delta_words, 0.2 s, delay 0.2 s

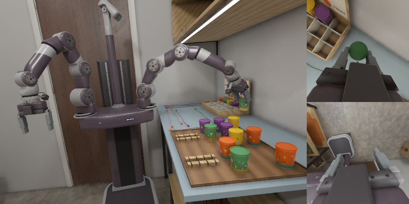R -541 217 676, 0 100 0, -99 0 -17, 94. L 511 210 912, 48 85 22, 42 -1 -91, 54. Base. Camera 347, -2 20 98, 100 8 0

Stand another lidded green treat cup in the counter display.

R right 0 L right 31 down 6 away 93 tipaway 1 ccw 9 close 2 B500500500
